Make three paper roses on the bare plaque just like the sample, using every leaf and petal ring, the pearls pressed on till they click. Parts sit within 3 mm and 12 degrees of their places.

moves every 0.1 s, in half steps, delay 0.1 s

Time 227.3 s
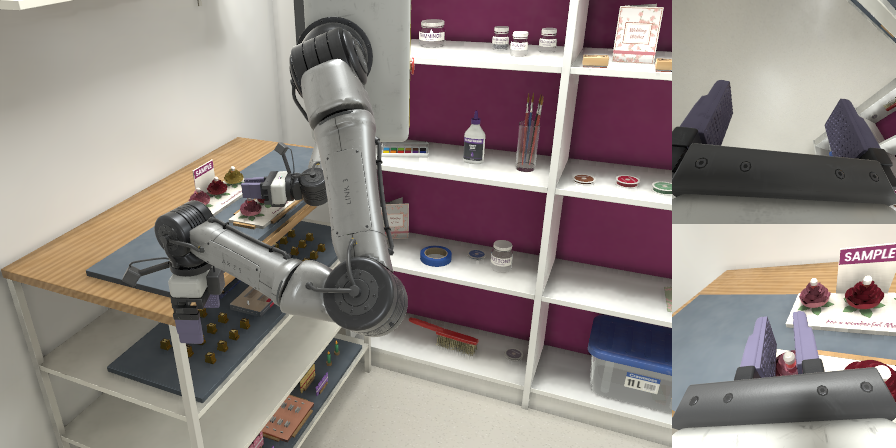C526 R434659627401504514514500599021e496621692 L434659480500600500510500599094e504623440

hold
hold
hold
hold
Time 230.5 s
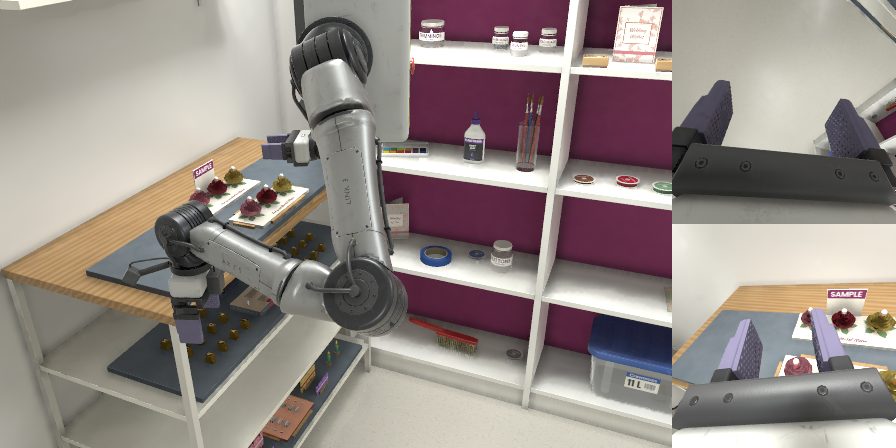C526 R451631625401504514514500599050e503614699 L434659480500600500510500599094e504623440

hold
hold
hold
hold
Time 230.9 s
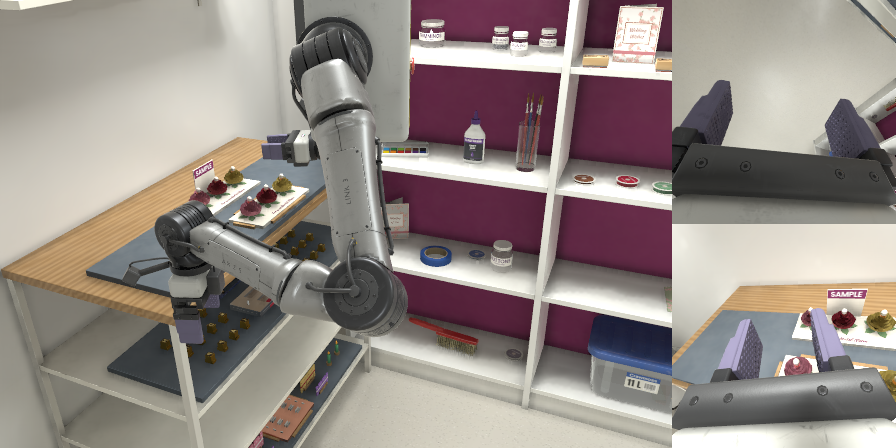C526 R451631625401504514514500599050e503614699 L434659480500600500510500599094e504623440

done
